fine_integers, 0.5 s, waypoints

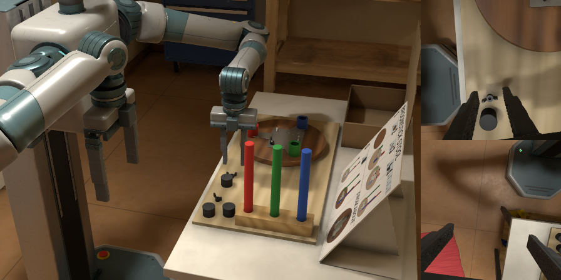R 331 -390 329, 0 0 -100, 2 100 0, 128. L 439 138 63, 0 1 -100, 99 11 0, 42. Base. Camera 776 -1236 944, -25 83 -50, 96 27 -2
33132,-39031,32938,379,31390,74,12800,43944,13820,6313,-20966,-23339,-85,4163,0,0,0

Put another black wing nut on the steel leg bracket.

33114,-39005,32952,378,31386,74,12800,43646,11991,6125,-20357,-23906,-16,4163,0,0,-4
